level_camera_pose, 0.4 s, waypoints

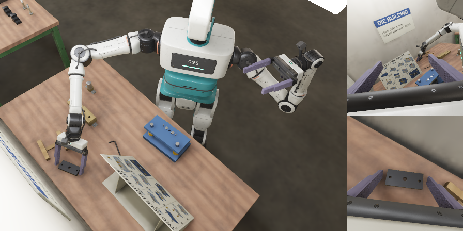R -413 1265 488, -20 83 -52, -93 0 36, 122. L 377 793 685, -93 15 -35, -31 22 92, 128. Base. Camera 1283, 6 84 54, 100 -7 0
R397816372480583448407500536122 L594698421407515465469522592128 B500500500

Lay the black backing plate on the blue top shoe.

R397816372480583448407500536090
